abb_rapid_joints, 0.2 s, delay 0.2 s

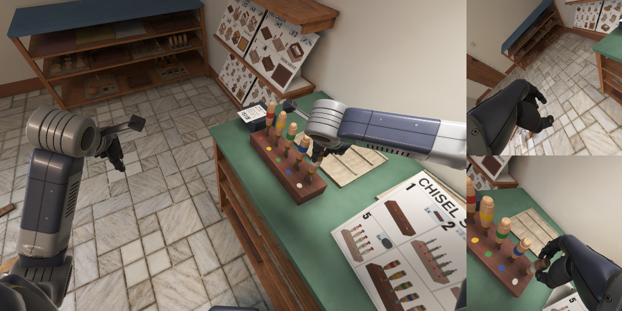R joints 39 95 -104 97 56 -85 109, 541 -227 200, 3 1 -100, 70 -71 1, 24, tips 15 26 124, 24 66 126, 6 65 125, -10 43 56, -22 41 51. L joints 53 41 -47 118 18 -110 33, 460 309 243, 0 0 -100, -91 -42 0, 17, tips 15 -25 125, 15 -69 126, 6 -43 74, -10 -41 66, -21 -39 59. Torso joints 611. Base. Camera 111 3 688, 65 3 -76, 4 -100 0
T_ROB_R: MoveAbsJ [39.2,94.9,-103.8,97.0,56.1,-84.7,109.4], vmax, fine, tool0;
T_ROB_R: g_MoveTo 24.2;
T_ROB_R: Set_thumb [14.8,26.1,124.5];
T_ROB_R: Set_index [24.1,65.7,125.8];
T_ROB_R: Set_middle [5.6,64.9,125.2];
T_ROB_R: Set_ring [-10.0,42.8,56.0];
T_ROB_R: Set_little [-21.7,41.5,51.0];
T_ROB_L: MoveAbsJ [52.7,41.4,-47.2,117.9,17.7,-109.7,32.8], vmax, fine, tool0;
T_ROB_L: g_MoveTo 16.7;
T_ROB_L: Set_thumb [15.3,-24.6,124.7];
T_ROB_L: Set_index [14.9,-69.4,125.8];
T_ROB_L: Set_middle [6.5,-43.2,73.7];
T_ROB_L: Set_ring [-9.8,-40.7,66.4];
T_ROB_L: Set_little [-21.5,-38.9,59.3];
Set_torso [610.8];
Set_base [0.0,0.0,0.0];

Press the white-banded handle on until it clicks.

T_ROB_R: MoveAbsJ [39.3,96.8,-101.4,97.0,58.6,-86.7,107.3], vmax, fine, tool0;
T_ROB_R: g_MoveTo 21.9;
T_ROB_R: Set_thumb [14.7,29.9,124.5];
T_ROB_R: Set_index [24.1,61.5,125.9];
T_ROB_R: Set_middle [6.6,63.6,125.2];
T_ROB_R: Set_ring [-10.0,39.8,65.8];
T_ROB_R: Set_little [-20.7,39.5,59.7];
T_ROB_L: Set_thumb [15.3,-23.9,124.2];
T_ROB_L: Set_index [15.2,-69.8,125.4];
T_ROB_L: Set_middle [6.4,-43.3,74.0];
T_ROB_L: Set_ring [-9.8,-40.7,65.9];
T_ROB_L: Set_little [-21.2,-39.0,59.2];
Set_base [0.1,0.1,0.0];
